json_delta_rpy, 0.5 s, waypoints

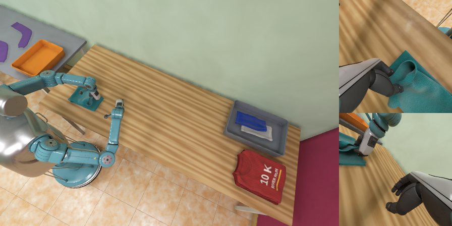R 564 -227 123, 13 12 -98, 73 66 18, 31, tips 15 24 124, 21 70 126, 4 70 125. L 495 51 62, -19 66 -72, -20 70 69, 1, tips 15 -34 125, 22 -50 125, 6 -50 125. Base. Camera 263 -820 1296, 39 22 -90, 62 -78 8

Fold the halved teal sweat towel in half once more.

{"right": {"position": {"x": 0.0, "y": 0.1, "z": 0.0}, "thumb": {"thumb_x": 0.0, "thumb_y": 0.6, "thumb_z": 0.2}, "index": {"index_x": 0.0, "index_y": 0.8, "index_z": -0.2}, "middle": {"middle_x": 0.2, "middle_y": -0.8, "middle_z": 0.0}}, "left": {"position": {"x": 6.1, "y": -12.7, "z": -15.7}, "rotation": {"roll": 1.2, "pitch": 0.2, "yaw": 0.0}, "grip": 0.00, "thumb": {"thumb_x": 3.5, "thumb_y": -32.6, "thumb_z": -14.1}, "index": {"index_x": -2.6, "index_y": 19.2, "index_z": -9.7}, "middle": {"middle_x": -0.6, "middle_y": 8.6, "middle_z": -4.5}}}
